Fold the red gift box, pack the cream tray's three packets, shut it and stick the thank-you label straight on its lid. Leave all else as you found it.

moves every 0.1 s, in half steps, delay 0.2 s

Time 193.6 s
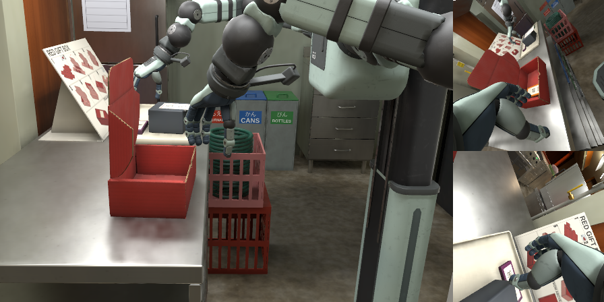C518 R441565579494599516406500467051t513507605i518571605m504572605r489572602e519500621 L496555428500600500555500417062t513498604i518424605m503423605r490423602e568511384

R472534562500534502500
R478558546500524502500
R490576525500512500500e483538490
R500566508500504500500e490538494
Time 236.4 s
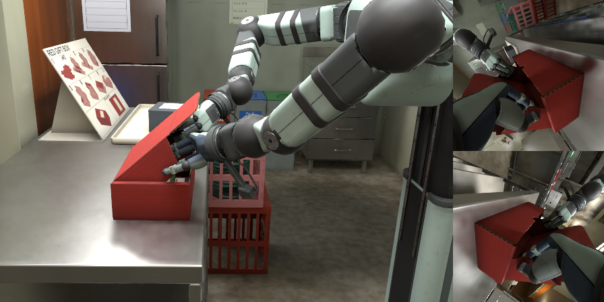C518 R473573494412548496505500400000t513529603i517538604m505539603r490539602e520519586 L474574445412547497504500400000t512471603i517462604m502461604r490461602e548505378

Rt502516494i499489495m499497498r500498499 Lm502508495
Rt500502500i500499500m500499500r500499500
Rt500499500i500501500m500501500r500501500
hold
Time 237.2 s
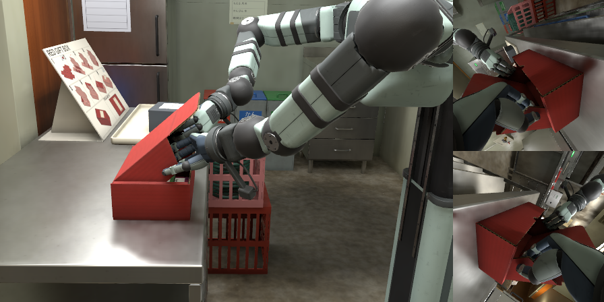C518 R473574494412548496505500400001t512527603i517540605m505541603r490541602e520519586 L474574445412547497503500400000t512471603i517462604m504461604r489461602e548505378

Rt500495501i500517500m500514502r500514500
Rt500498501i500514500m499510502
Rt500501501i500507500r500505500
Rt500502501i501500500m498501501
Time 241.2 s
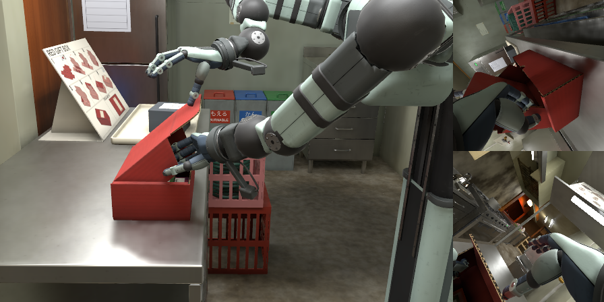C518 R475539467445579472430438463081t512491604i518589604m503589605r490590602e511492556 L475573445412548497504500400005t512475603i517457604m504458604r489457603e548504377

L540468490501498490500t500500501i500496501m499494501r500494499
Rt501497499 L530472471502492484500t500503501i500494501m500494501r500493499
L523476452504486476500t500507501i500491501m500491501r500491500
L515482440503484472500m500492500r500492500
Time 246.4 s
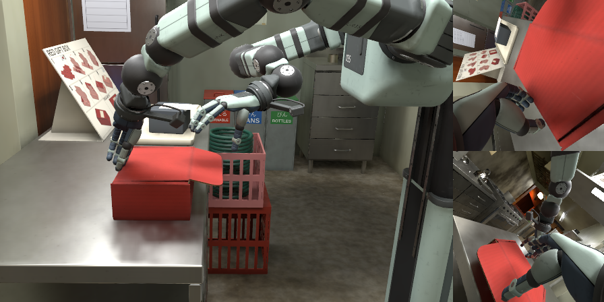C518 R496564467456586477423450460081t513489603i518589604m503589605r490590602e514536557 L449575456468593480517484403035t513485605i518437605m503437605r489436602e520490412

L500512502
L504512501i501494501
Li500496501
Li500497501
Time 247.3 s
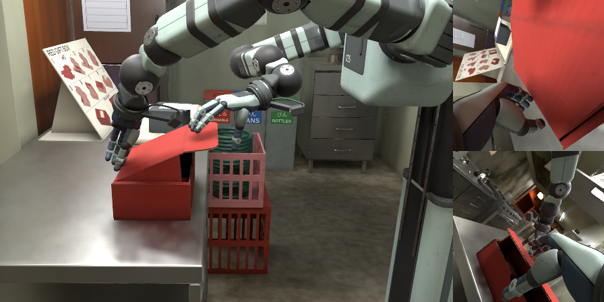C518 R496563466456587477423450460081t513489603i518589604m503589605r490590602e515537557 L449575456468593480516484403037t513485605i517433606m503437605r489436602e519491413

R471498501e508512500 Li501500500
R475504500e485474519 Li501501500
R477508502e471450524
R477512500497500503500e462424527 Li501502501
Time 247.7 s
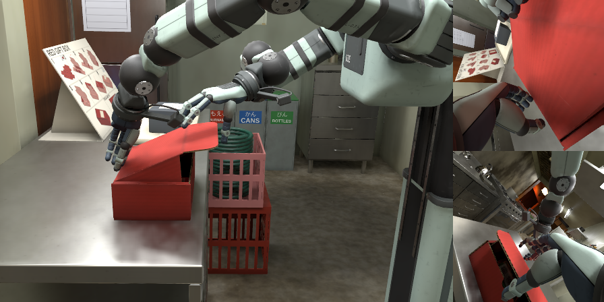C518 R489560466461590480420456458081t513489603i518589604m503589605r490590602e522551554 L448575456468593480516484403037t513485605i518434605m503437605r489436602e519491413

R475518502497500505500t499503501
R474522504496500507500t498504501 Li501503500
R478522507496500507500t498504501
R482514508497500505500
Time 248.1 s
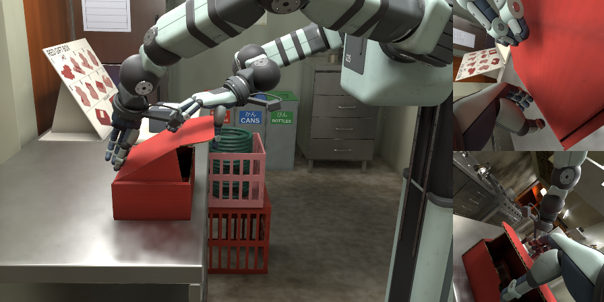C518 R484563465459589479421454459081t514487602i518589604m503589605r490590602e515537559 L448575456468593480516484403036t513485605i517435606m503437605r489436602e519491413

Li502503500
hold
Li502504500
R508496500500500502500
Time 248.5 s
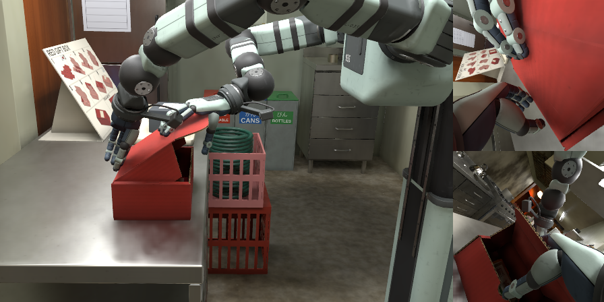C518 R481566466455586477423450460081t512490603i518590604m503589605r490590602e512525560 L448575456468593480516484403036t513485605i517435605m503437605r489436602e519491413

R525490500497500505500
R541480502496500507500
R546474506496500509500t501499500
R545466503496500509500
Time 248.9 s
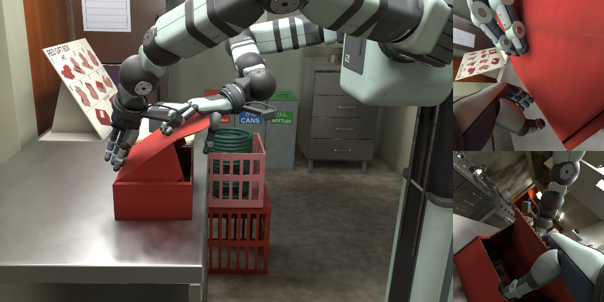C518 R483565466454585476424448460081t512491603i518590604m503589605r490590602e511523560 L448575456468593479516484403035t513485605i518438605m503437605r489436602e519490413

R541454502496500509500t501499500 Li501501500
R531446502496500507500
R506442500497500505500 L501502496
R482450499497500503500 L499498496i501501500
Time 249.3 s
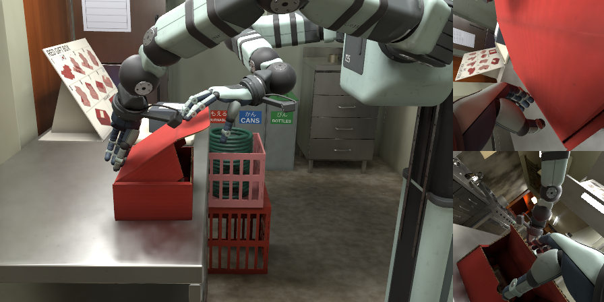C518 R492557467448581473428442462081t513490603i518589604m503589605r490590602e510519559 L448575456468593479516484403035t513485605i518438605m503437605r489436602e519490413

R461474500499500504500 L499504498
R457502499 L500508498
R469522498
R485534500 L504504499i500499500
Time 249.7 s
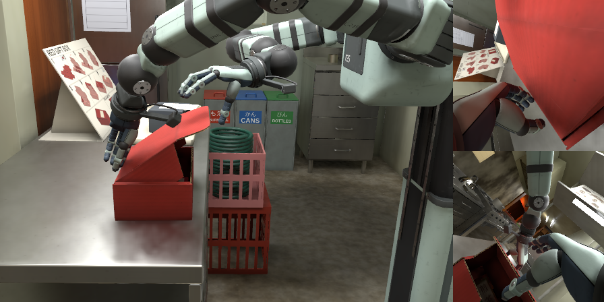C518 R489548467446579472430439463081t513490603i518589604m503589605r490590602e512525562 L448575456469593479516483403035t513485605i519438605m503437605r489436602e519491414

R502540500 Li499498500
R510544502
R512548503
R510552502 Li500497501
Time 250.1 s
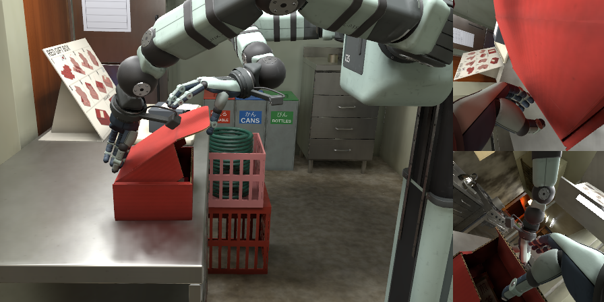C518 R485556467445579472430438463081t513490603i518589604m503589605r490590602e509508557 L448576456469593479516483403034t513485605i518439605m503437605r489436602e519491414

R508554502
R503552503
R497544503 Li501497500
R491536502
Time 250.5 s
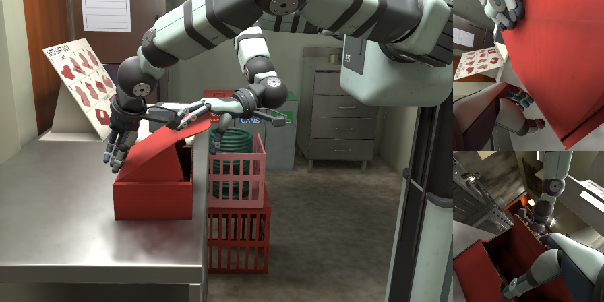C518 R487567467445579472430438463081t513490603i518590604m503589605r490590602e509500544 L448576456469593479516483403035t513485605i517437605m503437605r489436602e519491414

R487530501
R483524502i500498501
R479518503
R475510502i500495502
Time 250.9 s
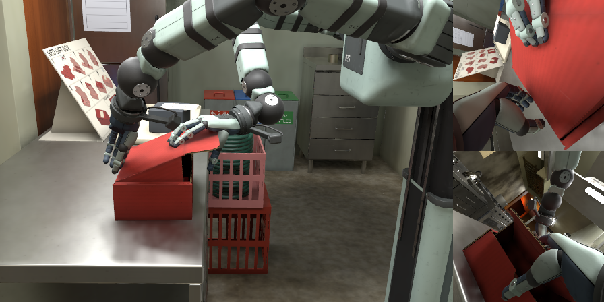C518 R485574467445579471431438463081t513490603i518591603m503590605r490590602e509500539 L448576455469593479516483403035t513485605i517437605m503437605r489436602e519491414

R471502501i500494502
R473500501t500499500i500493502m501497501
Li504500501
R491504504i500493502
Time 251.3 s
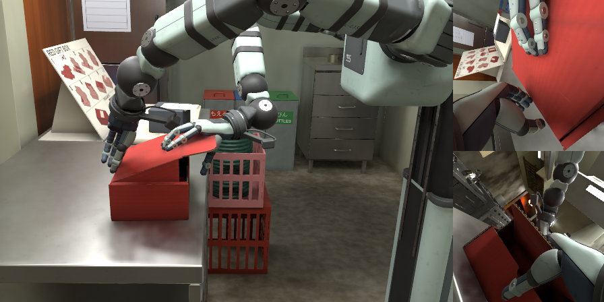C518 R481576466444578471431437463081t513490603i518592603m503591605r490590602e510500538 L447576455468592478518483403036t513485605i515436605m503437605r489436602e519491414

R512504503i500492502m500497501
R532502504 Li505501500
R551500503t499501500i499491503m500497501 Li504500500
R564492502500500494500t500503501i500497501r500498500 Li504499500
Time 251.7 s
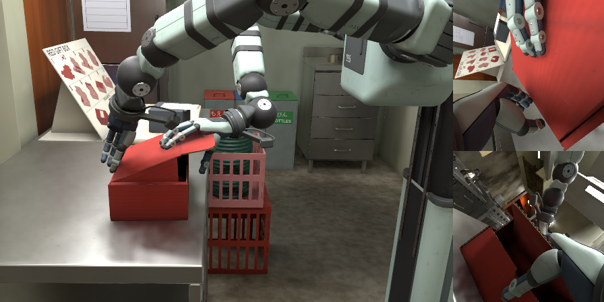C518 R481575467443578472432437464081t513489603i518591603m504590605r490590602e510500538 L447575455468592478518483403035t513485605i516437606m503437605r489436602e519491414

R564478500502500490500t500508502m500498500r500495500 Li503498500
R552466499507500487500t500499500i500502500m500502499r500501500 Li502497500
R524458496507498487500t500498499r500502500
R501456496505498487500t500496499i500502500
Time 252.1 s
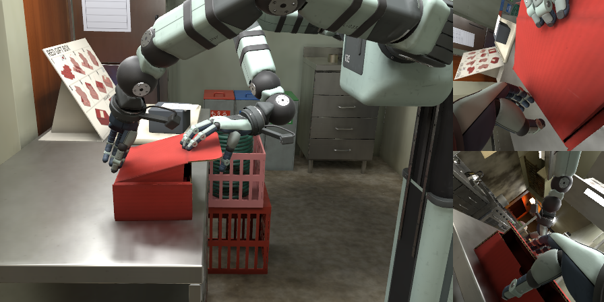C518 R493573467447580473429440463081t513491604i518587604m504588606r490588602e509504542 L447576456468593479517484403035t513485605i519438605m503437605r489436602e519491414

R490460499505500489500 Li501496501
R491476504
hold
Li500494501
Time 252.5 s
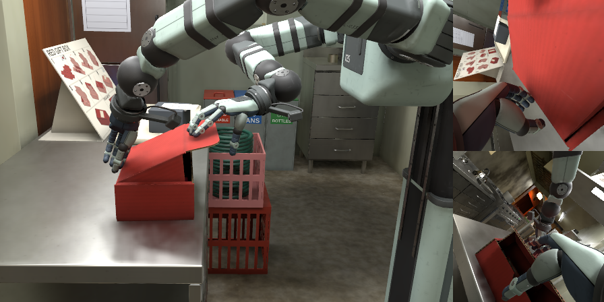C518 R495565466455586477423450460081t513490603i518589604m504590605r490590602e513531560 L448576456469593479516483403034t513485605i519439605m503437605r489436602e519491414

R502498500
R503490503 L504502499498498500500
R506466508497500505500 L509496496498492500500i500495500
R507444512493500511500 L514492495500490500500i499496500
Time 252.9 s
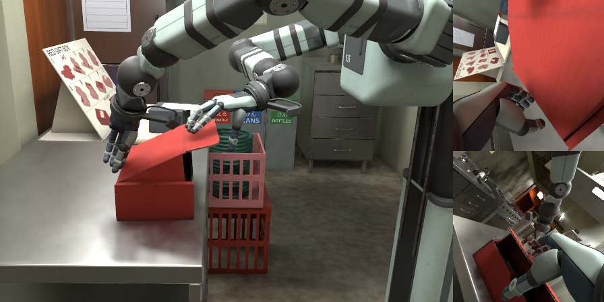C518 R495564466455587477423450460081t513489603i518589604m504590605r490590602e514533561 L448576456469593479516483403035t513485605i519438606m503437605r489436602e519491414

R504432509493500513500 L511498497500494500500
R497434505493500513500 L505506497i499500500
R483442504493500511500 Li500501500
R469454500496500507500 Li501502500
